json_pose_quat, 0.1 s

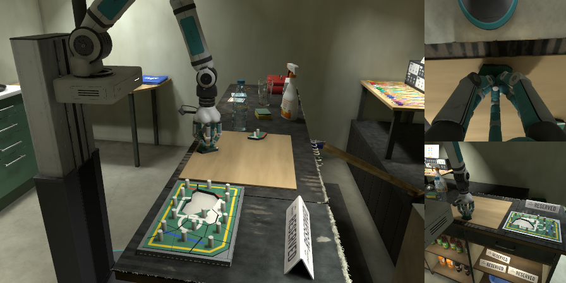R 463 25 39, 0 0 -100, 87 50 0, 13, tips 0 -14 147, 15 -5 146, 9 12 147, -8 12 147, -13 -4 147. Base. Camera 614 -1094 505, -11 92 -38, 99 12 0
{"arm": {"position": [0.463, 0.025, 0.039], "rotation": [0.001, -0.500, -0.866, 0.000], "gripper": 0.013, "thumb": [0.000, -0.014, 0.147], "index": [0.015, -0.005, 0.146], "middle": [0.009, 0.012, 0.147], "ring": [-0.008, 0.012, 0.147], "little": [-0.013, -0.004, 0.147]}, "base": [0.000, 0.000, 0.000]}

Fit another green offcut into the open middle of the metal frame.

{"arm": {"position": [0.463, 0.025, 0.037], "rotation": [0.000, -0.500, -0.866, 0.000], "gripper": 0.000, "thumb": [0.000, -0.010, 0.145], "index": [0.010, -0.003, 0.143], "middle": [0.006, 0.007, 0.144], "ring": [-0.005, 0.007, 0.144], "little": [-0.007, -0.002, 0.144]}}
